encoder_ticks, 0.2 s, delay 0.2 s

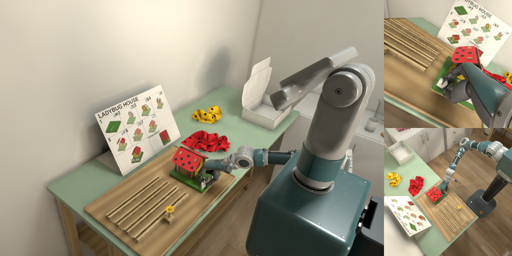R joints -11 62 -13 108 47 -32 27, 467 -301 43, 12 20 -97, 99 7 13, 7, tips 16 37 122, 24 60 125, 9 59 124, -10 40 58, -22 41 53. Torso joints 790. Base. Camera -3 488 903, 49 -68 -54, -78 -62 7
1927,2754,1901,3279,2582,1680,2352,7,16,37,122,24,60,125,9,59,124,-10,40,58,-22,41,53,790,0,0,2048

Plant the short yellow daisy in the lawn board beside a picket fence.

1804,2758,2002,3345,2488,1769,2402,13,15,33,123,24,61,125,7,61,125,-10,40,66,-21,39,59,789,0,0,2048
